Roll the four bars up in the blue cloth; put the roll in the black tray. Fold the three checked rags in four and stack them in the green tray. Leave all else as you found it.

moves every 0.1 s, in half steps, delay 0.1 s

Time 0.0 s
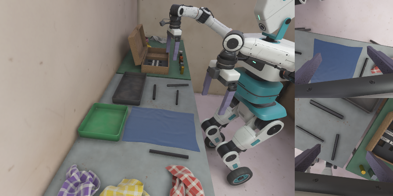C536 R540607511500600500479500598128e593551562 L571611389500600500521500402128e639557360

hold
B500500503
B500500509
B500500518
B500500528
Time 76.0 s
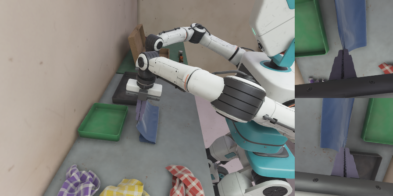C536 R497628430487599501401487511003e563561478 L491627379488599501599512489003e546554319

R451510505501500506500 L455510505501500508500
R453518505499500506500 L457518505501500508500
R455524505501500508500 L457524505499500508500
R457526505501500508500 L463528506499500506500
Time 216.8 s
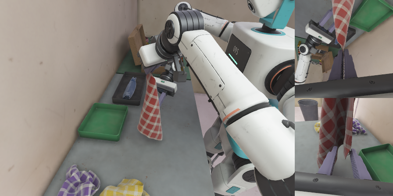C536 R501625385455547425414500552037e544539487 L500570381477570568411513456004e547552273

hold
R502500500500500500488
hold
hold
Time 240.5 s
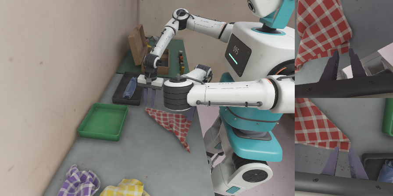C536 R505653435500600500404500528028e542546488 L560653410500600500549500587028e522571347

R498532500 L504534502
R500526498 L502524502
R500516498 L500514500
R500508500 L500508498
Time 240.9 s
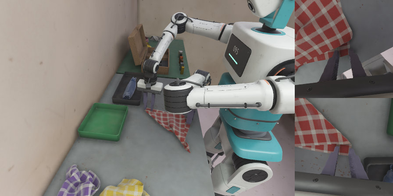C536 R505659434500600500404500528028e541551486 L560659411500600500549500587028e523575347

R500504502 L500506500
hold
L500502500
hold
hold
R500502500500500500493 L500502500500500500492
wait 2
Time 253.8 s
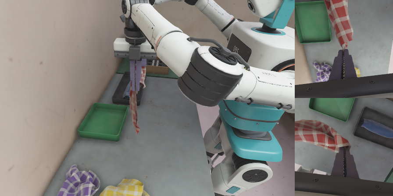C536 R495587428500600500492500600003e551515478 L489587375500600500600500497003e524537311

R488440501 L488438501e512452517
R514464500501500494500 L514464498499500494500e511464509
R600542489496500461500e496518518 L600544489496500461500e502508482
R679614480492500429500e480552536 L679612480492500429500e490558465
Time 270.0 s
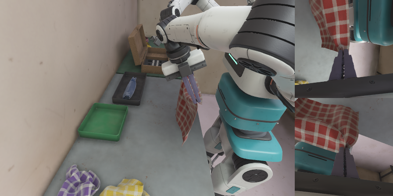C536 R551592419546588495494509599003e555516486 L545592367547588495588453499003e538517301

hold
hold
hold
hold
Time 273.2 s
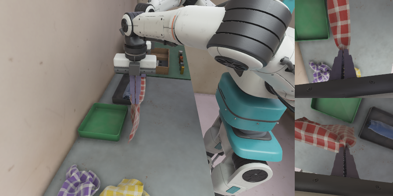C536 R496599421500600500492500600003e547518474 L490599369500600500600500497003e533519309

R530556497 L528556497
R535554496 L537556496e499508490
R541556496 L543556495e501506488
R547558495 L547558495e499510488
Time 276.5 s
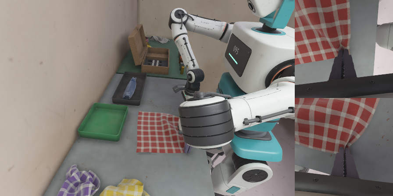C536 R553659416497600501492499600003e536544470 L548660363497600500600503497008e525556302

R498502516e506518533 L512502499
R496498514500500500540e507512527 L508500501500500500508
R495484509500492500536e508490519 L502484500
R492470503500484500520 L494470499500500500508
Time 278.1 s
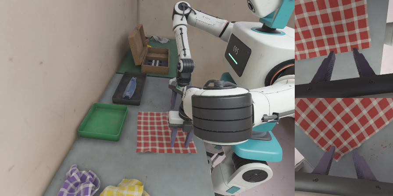C536 R542650422498600500431499573050e541538481 L536650363498600500600502498050e528547297

R475500507500462500500 L470500499
R475500507500464498500 L472500499500498498500
R475498507500464498500 L478500500
R477498508500464500500 L480500500
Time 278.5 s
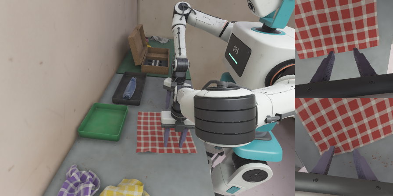C536 R536650423498600500414499550053e542538484 L529650363500600500600500499053e528547296

R477500508500466500500 L486500498
R477500508500468500500e503510510 L492500499
R479500506500472500500e503512510 L496500500
R483500508500474498500
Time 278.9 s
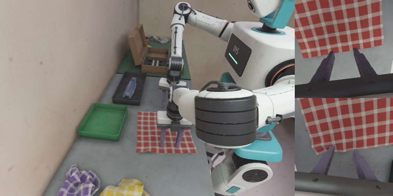C536 R531650425499600500404499527053e543539485 L526650362500600501600500499053e528547296

R483500506502476498500
R485500504500478500500
R488500503500482500500
R489500505500486500500
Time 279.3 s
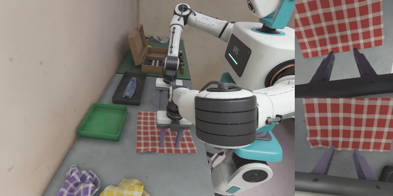C536 R528650426500600500400500508053e543541487 L526650363500600501600500499053e528547296

R494500503500490500500
R496500502
R498498500500498500500
hold
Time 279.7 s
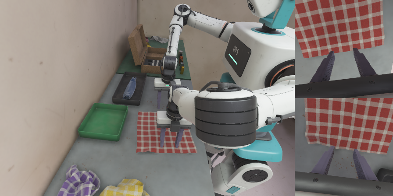C536 R526650427500600500400500501053e543541487 L526650363500600500600500499053e528547296

R500500500
hold
R500502500
R498508498 L498508500
R496518498 L496518502
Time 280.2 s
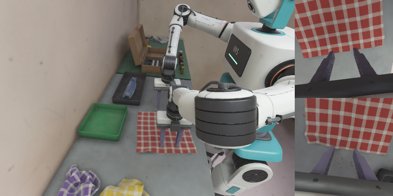C536 R526650427500600500400500500053e543541487 L526650363500600500600500499053e528547296

R494528495 L496528502498498500500
R493534493 L496534502e491516513
R493532493e492534497 L496532504500498500500e493514511
R496526498e496536504 L498526502e497514508
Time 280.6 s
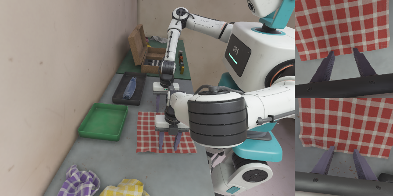C536 R525656425501600500400501500053e541545485 L525656363500600500600500500053e527550298

R498518500e498524504 L500518502e497506508
R498510500 L500510500e498504504
R498506500 L500506500
L500504500
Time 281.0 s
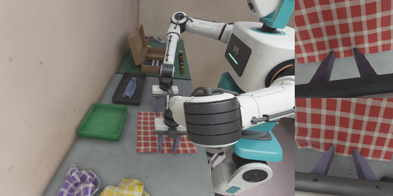C536 R524660425500600500400500500053e541550485 L525660363500600500600500501053e526552300

R500504500
hold
hold
R500504500500500500495 L500504500500500500495
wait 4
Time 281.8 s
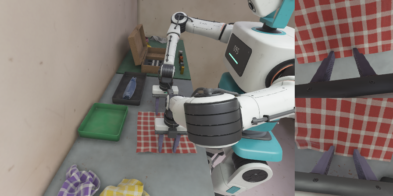C536 R524660425500600500400500500051e541550485 L525660363500600500600500501048e526552300

hold
R502504500500500500495 L500504500500500500495
hold
hold
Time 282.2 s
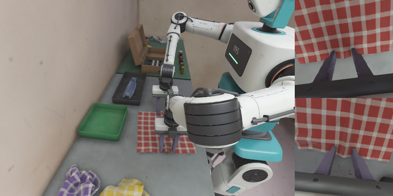C536 R524660425500600500400500501044e541550485 L525660363500600500600500501044e526552300

hold
R500504500500500500496 L500504500500500500495
hold
hold
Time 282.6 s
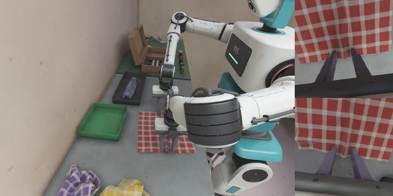C536 R524660425500600500400500501040e541550485 L525660363500600500600500501039e526552300

hold
R500504500500500500494 L498504498500500500495
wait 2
L500504500
R500504500500500500496 L500504500500500500495
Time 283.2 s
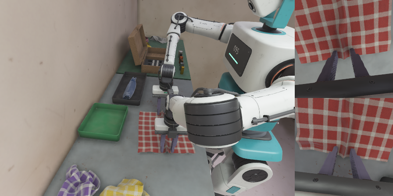C536 R524660425500600500400500501034e541550485 L525660363500600500600500501035e526552300

hold
hold
hold
R500504500500500500494 L500504498500500500495
hold
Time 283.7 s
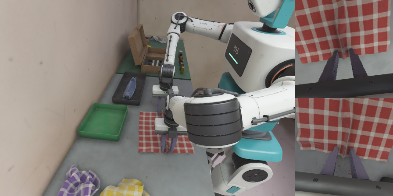C536 R524660425500600500400500501030e540550485 L525660363500600500600500501030e526552300

hold
hold
R500504502500500500496 L500504498500500500495
hold
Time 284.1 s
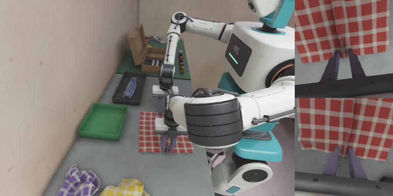C536 R524660425500600500400500501025e540550485 L525660363500600500600500500025e526552300

hold
hold
R500504500500500500494 L500504500500500498495
hold
hold
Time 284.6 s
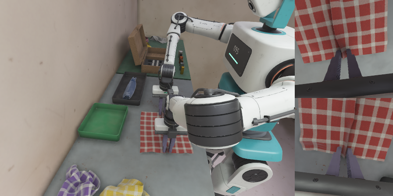C536 R524660425499600500400499501016e541550485 L525660363500600500600500500016e526552299

hold
R502504500500500498496 L500504500500500500495
hold
R500504502
hold
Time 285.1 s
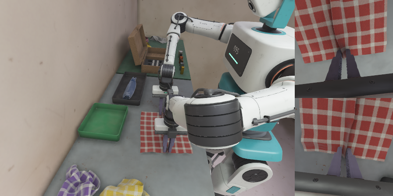C536 R524660425500600500400500501012e541550485 L525660363500600500600500501012e526552299

R500504500500500500494 L500504498500500500494
R500504500500500500494 L500502498500500500494
hold
hold
L500502500
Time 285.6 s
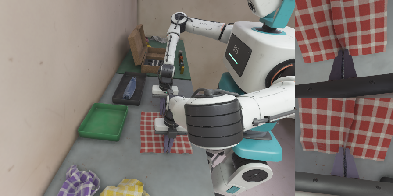C536 R524660425500600500400500501004e541550485 L525660363500600500600500501003e526552299

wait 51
R502494500 L500494500
R502484500 L500484500
R500470500500500500495 L500468500
R500458500 L500458500
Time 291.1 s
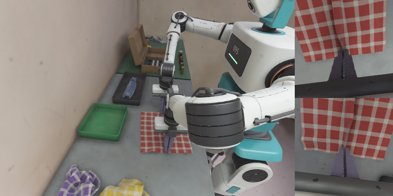C536 R524657425500600500400500501003e541549486 L525657363500600500600500501003e526551299

R500452500 L500452498
R502450500 L500450500
R504448498500502498500 L500450500498502498500
R508446499500504496500e511466505 L500448498498504496500
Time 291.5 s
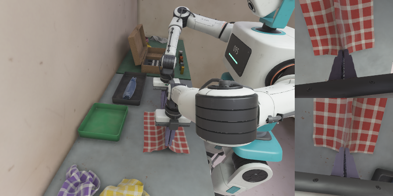C536 R524647425500600500400500501003e543544488 L525647363500600500600500500003e528546296

R514442498501506494500e513464506 L500442496499508494500e511466489
R521440496501508492500e513468508 L498438496499510494500e513466491
R523442494499510492500e513472508 L498440498499510492500e513472491
R523448494499512492500 L500448498499510492500e511480491
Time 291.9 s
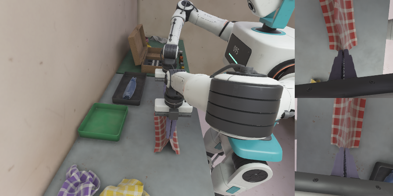C536 R528634424504600500400504506003e546537490 L525634362504600499600496494003e531539294

R517460496501510494500 L498460498501508494500e509486495
R512474497501506494500 L498474498500506496500
R506488499 L500488498
hold
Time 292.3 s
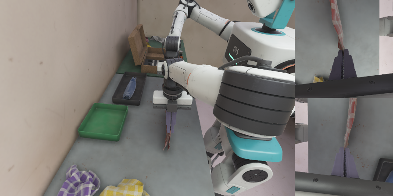C536 R531626423509600499401509512003e548533491 L525626362508600499599492489003e533536292

hold
hold
hold
R500500500
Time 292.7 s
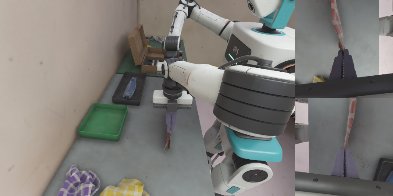C536 R531626424509600499401509512003e548532491 L525626362508600499599492489003e533536292

L498502500
hold
hold
hold
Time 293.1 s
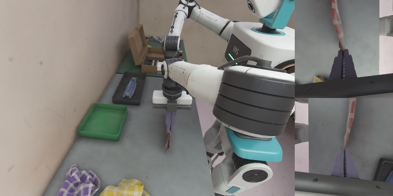C536 R531626424509600499401509512003e548533491 L524626362508600499599492489003e533536292

hold
hold
hold
hold
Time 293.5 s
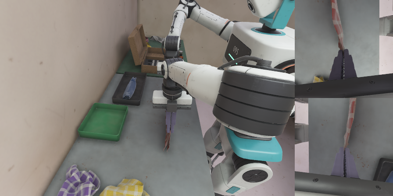C536 R531626424509600499401509512003e548532491 L524626362508600499599492489003e533536292

hold
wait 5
R490524501 L490524503
R480546502 L479546504500500498500
R472548503498500498500 L473546503
